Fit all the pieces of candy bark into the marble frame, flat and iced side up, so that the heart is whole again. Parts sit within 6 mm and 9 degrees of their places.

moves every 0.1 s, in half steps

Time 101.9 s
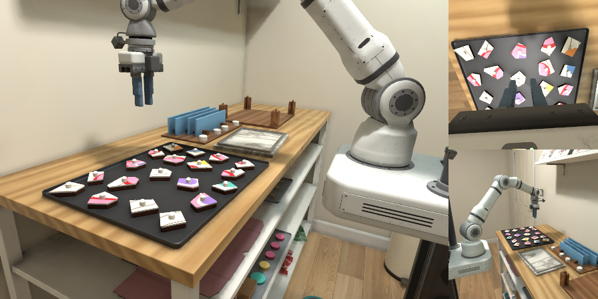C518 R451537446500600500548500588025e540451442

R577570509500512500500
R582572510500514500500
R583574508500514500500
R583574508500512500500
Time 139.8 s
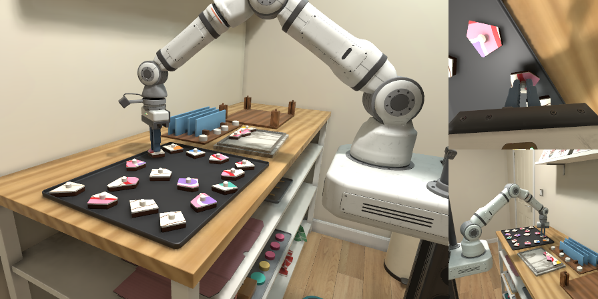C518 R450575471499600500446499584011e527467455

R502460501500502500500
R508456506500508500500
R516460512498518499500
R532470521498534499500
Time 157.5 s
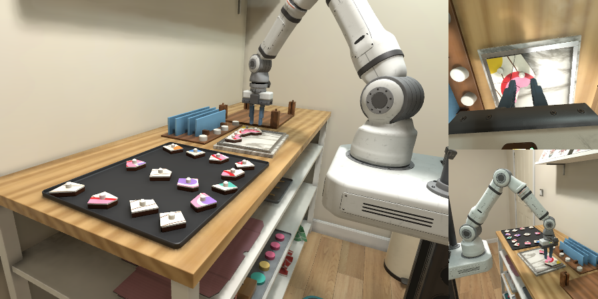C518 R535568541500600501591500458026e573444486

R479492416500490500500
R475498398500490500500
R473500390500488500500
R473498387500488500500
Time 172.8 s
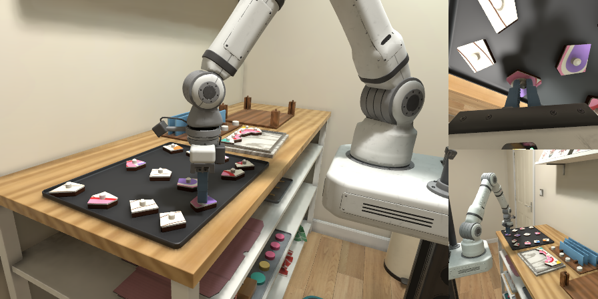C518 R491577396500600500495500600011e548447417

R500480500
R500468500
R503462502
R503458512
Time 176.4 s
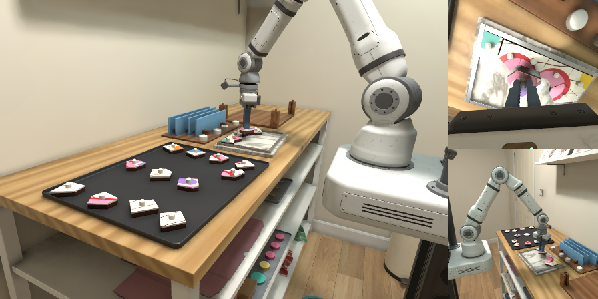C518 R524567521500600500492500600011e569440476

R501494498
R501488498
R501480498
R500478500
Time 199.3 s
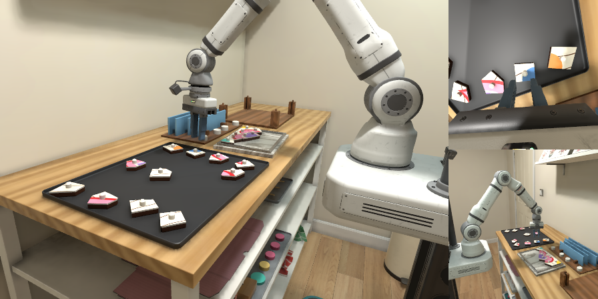C518 R480566475496600498430499572026e550445457

R417500416499510502500
R417500416499510502500
R419500414498510503500
R419498417496510502500
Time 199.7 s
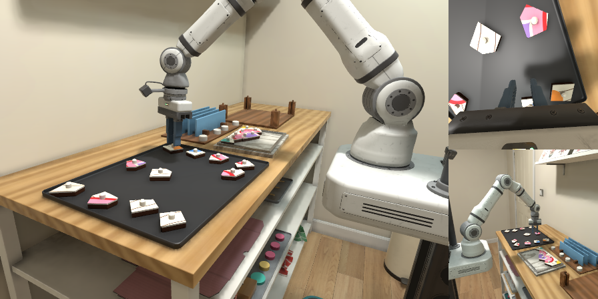C518 R463566458495600497435499576026e541451449

R419498417496512502500
R417500416498512503500
R419500414498510503500
R419500414499510502500
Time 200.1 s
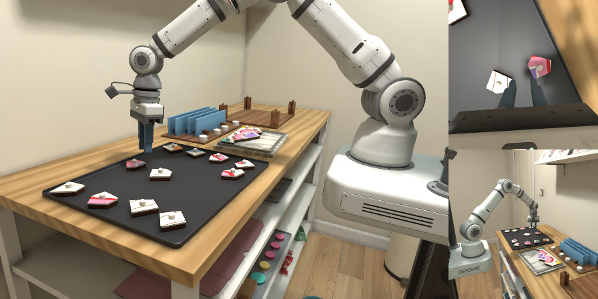C518 R447566441494600496442500581026e532459442

R417500416499510502500
R417500416498512503500
R417500416498512503500
R417500416499510504500
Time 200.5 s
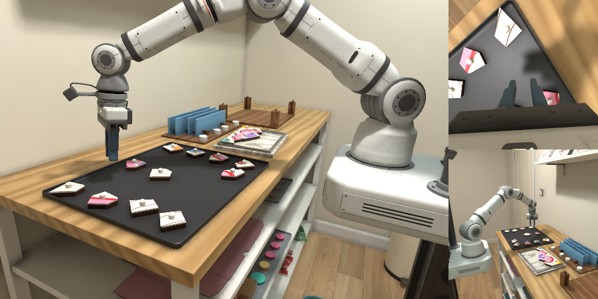C518 R433566426493600496448500585026e522472433

R419504417499510504500
R426506425498510503500
R435506436499508502500
R454508455499506502500
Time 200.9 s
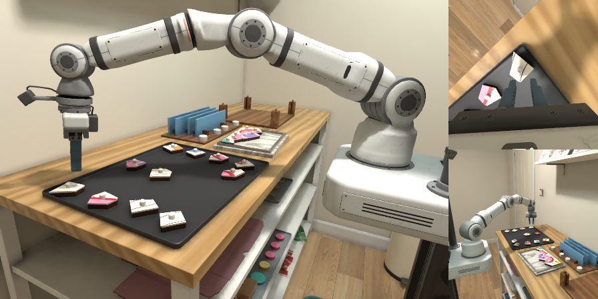C518 R416567409491600496454500589026e514492425

R471508469
R486504485
R495504494
hold
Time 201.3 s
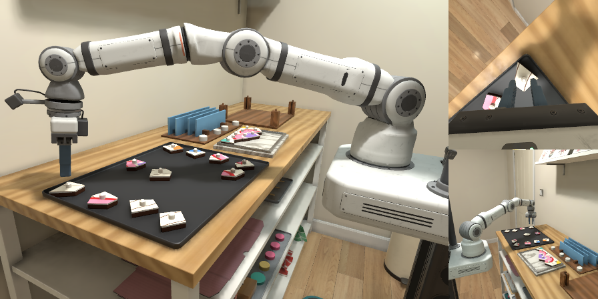C518 R414569406491599495455500589026e511501423

hold
hold
R499506502
R499512502
R499522502
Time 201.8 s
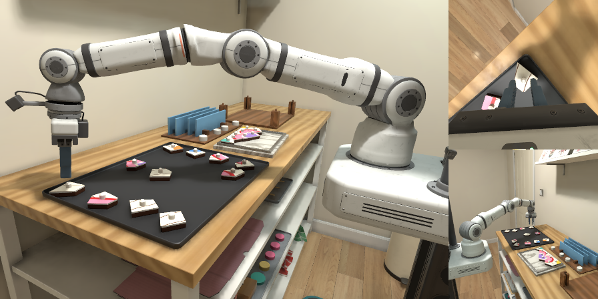C518 R414570406490599495455500589026e511502423

R500528500
R500530500
R500524500
R500516500
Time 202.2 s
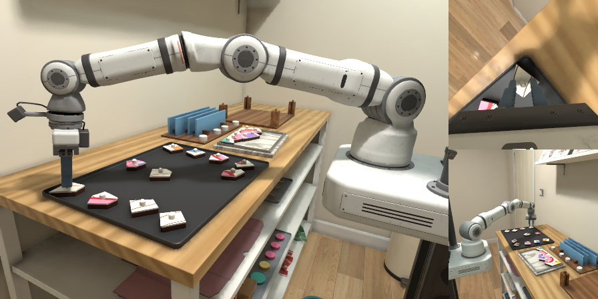C518 R414575406491599495455500589026e510504423

R500510500
hold
hold
hold
R501500498500500500474
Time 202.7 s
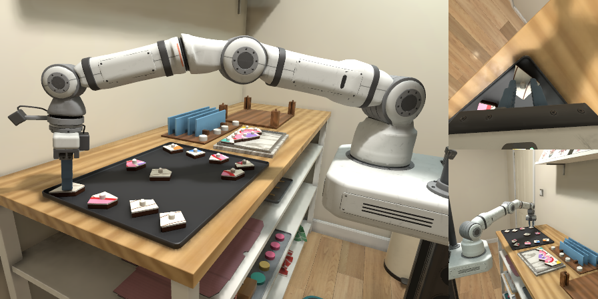C518 R413577406490599495455500589026e510505423

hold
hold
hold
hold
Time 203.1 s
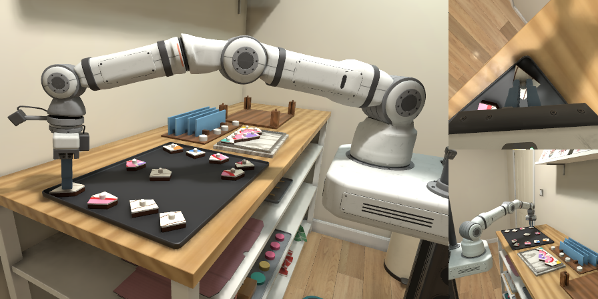C518 R414577406490599495455500589011e510505423

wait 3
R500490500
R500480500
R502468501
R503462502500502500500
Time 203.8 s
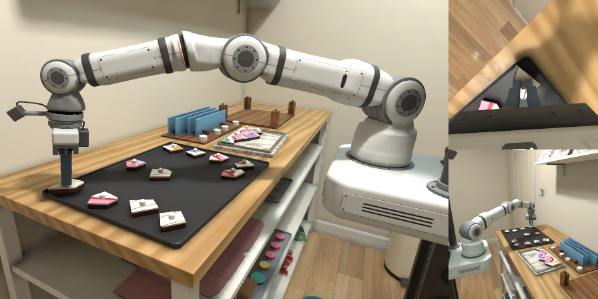C518 R414574406490599495455500589012e510503423

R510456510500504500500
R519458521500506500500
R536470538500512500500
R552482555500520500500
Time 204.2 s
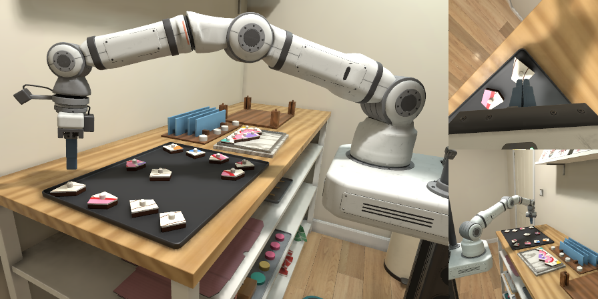C518 R417566410490599496459500591000e514491425

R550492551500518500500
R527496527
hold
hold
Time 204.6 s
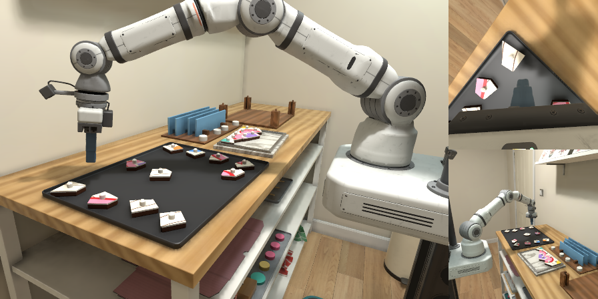C518 R423565417489599496466500594000e518480428

hold
R500500497500500500526
R493502493
R482506480
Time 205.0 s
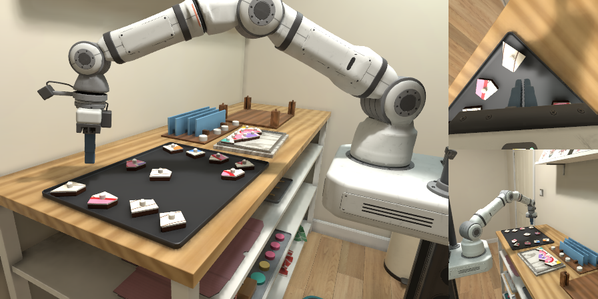C518 R423565416490599496466500594008e518481428

R471510469
R464514462
R464514462500502500500
R473508473
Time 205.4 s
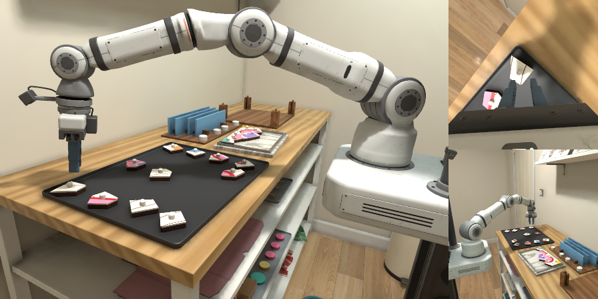C518 R417567410490599497466500594026e513493424

R486504482
R493502493
hold
R500500500
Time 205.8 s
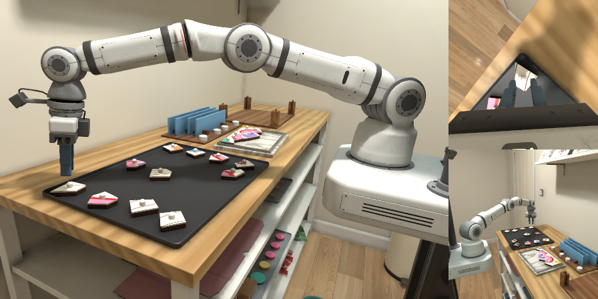C518 R414569407490599497467500594026e512499423

hold
hold
R500506500
R500514500
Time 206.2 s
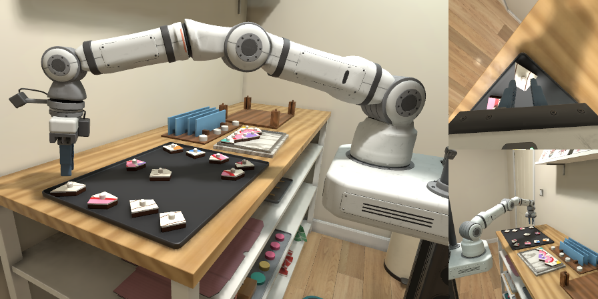C518 R414568407490599497467500594026e512499423

R500524500
R500528500
R500528500
R500524500
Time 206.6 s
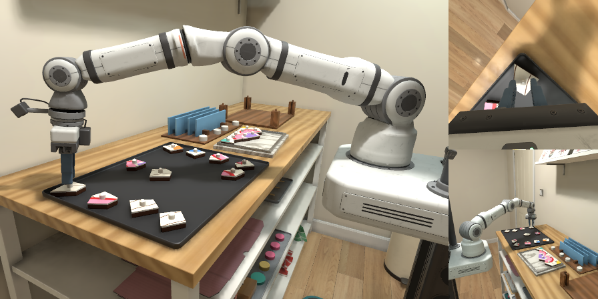C518 R414574407490599497467500594026e511501423

R500516500
R500510500
R500504500
hold
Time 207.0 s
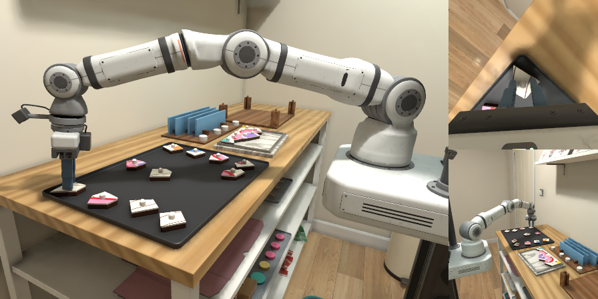C518 R414577407490599497467500594026e511502423

hold
R500500500500500500474
hold
hold
hold
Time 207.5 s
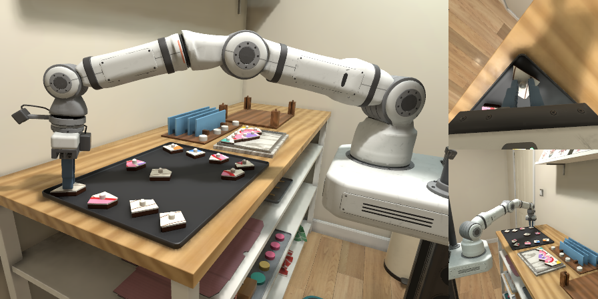C518 R414577407490599497467500594013e511502423

hold
hold
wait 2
R502490501
R502480501
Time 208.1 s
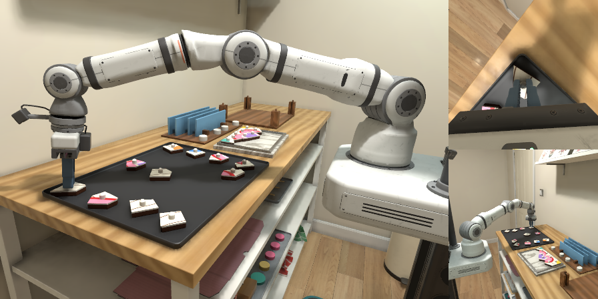C518 R414577407490599497467500594011e511502423

R502468501
R502462501
R509456509500504500500
R520458520500508500500
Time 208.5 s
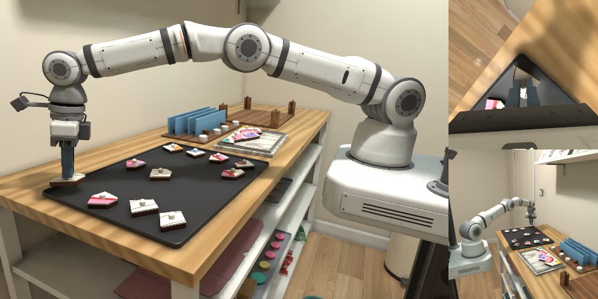C518 R415569408490599497468500595011e512497424

R538470537500512500500
R553482553500518500500
R569492572500524500500
R579496582500528500500
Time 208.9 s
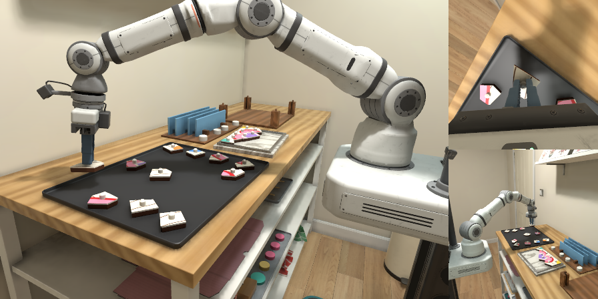C518 R424565418489599498479500598011e519478429

R584498585501528498500
R584498585501530498500
R584498585501530498500
R585498583500530500500
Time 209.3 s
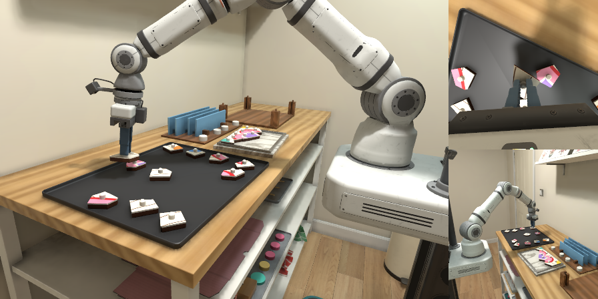C518 R441565435488599500500500600011e529462437

R583500584500528500500
R583500584500528497500
R584500585500530497500
R584498585501530498500
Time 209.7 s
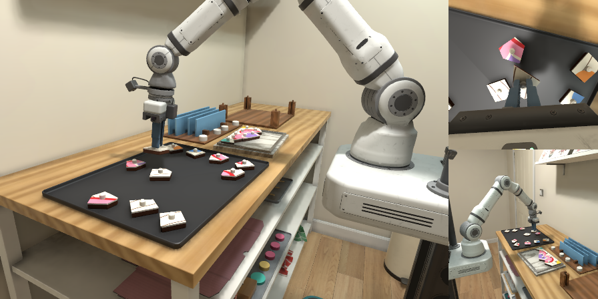C518 R455565450489599501517500598011e539452444

R584498585501530498500
R583498584501528498500
R583500584500528500500
R583500584500530500500
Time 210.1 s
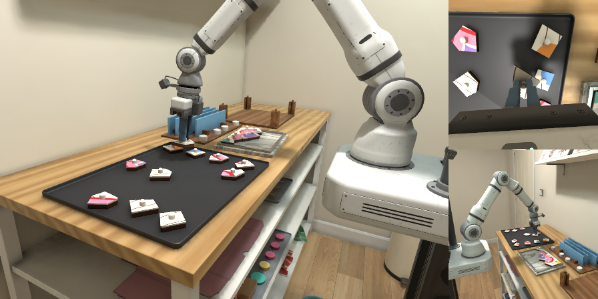C518 R472565467490599504537500593011e548445452

R584498585500530500500
R583498584501530498500
R583500584501528498500
R583500584501528498500
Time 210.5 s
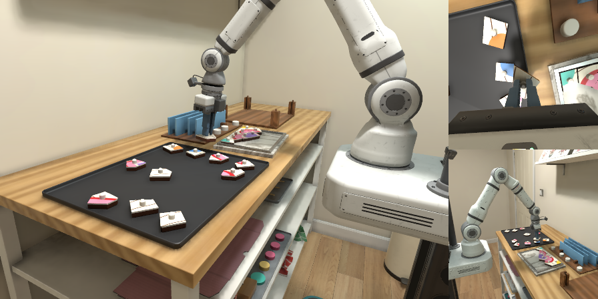C518 R491565487491599506558501582011e557441459

R584500585501530498500
R584498585500530500500
R583498584500530500500
R583498584501528498500
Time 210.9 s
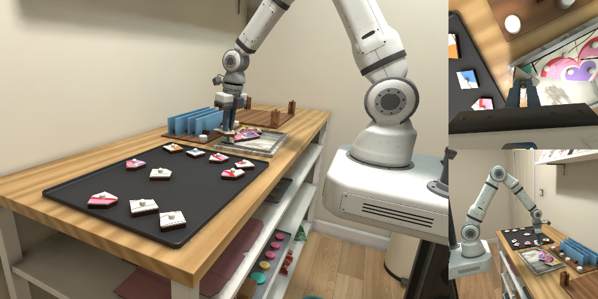C518 R508565504492599507573501568011e565438466

R583500584501528498500
R583500584501530498500
R583500584501530498500
R584500585501530498500
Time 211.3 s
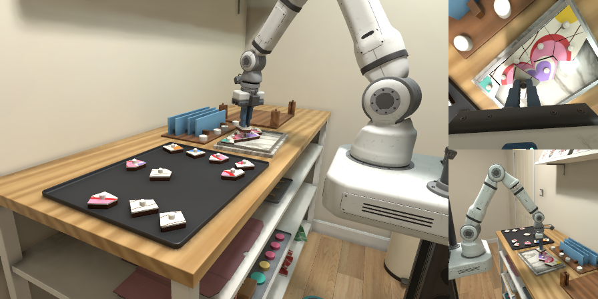C518 R522565519494599509584501554011e572437473

R583500584502528501500
R581500583502528501500
R574502575501526498500
R564504565501524498500
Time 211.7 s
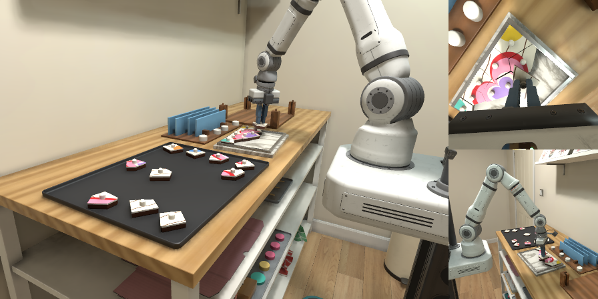C518 R541565538495599510594501534011e579438480

R545506547501516498500
R529506531500510500500
R514504515
R505504506500502500500
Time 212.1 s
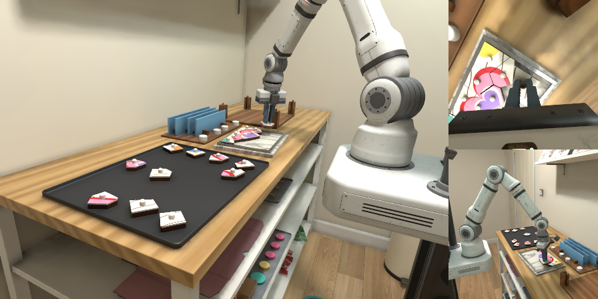C518 R548567545496599510596501526011e581440484

hold
hold
hold
R500502500
R500506500
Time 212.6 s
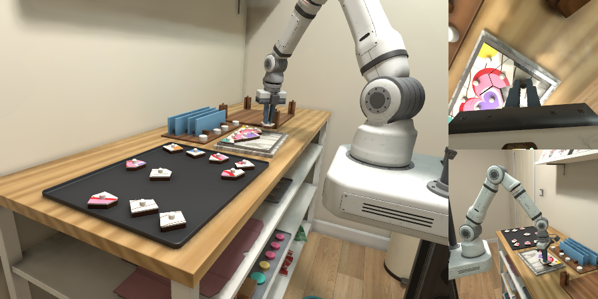C518 R548567545496599511597501526011e581440484

R500512500
R500516500
R500518500
R500518500
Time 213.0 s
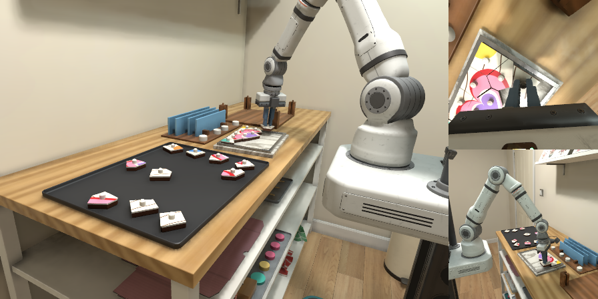C518 R548570545497599511597501526011e580441486

R501518498
R500516500
R498512503
R495508506
